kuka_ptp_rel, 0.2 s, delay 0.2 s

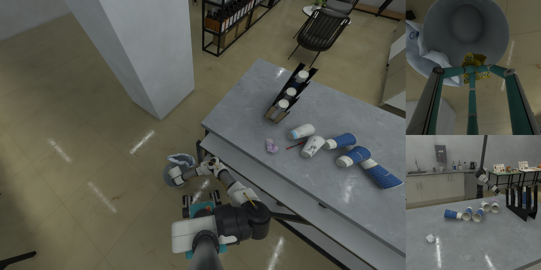R joints 57 -7 -124 67 37 -43 13, 453 237 411, 21 24 -95, -14 97 21, 3, tips 0 -1 198, 5 10 200, -12 3 201. Torso joints 260. Base. Head -9 63. Camera 142 -12 1764, 45 -7 -89, -15 -99 0

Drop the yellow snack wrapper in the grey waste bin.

PTP_REL {A1 -0.62, A2 -0.44, A3 0.10, A4 -1.35, A5 -0.03, A6 0.55, A7 -0.27}
GRIP(0.2)
SET_thumb({thumb_x 0.0, thumb_y -17.2, thumb_z 3.4})
SET_index({index_x 14.9, index_y 9.5, index_z 3.9})
SET_middle({middle_x -15.0, middle_y 8.1, middle_z 3.9})
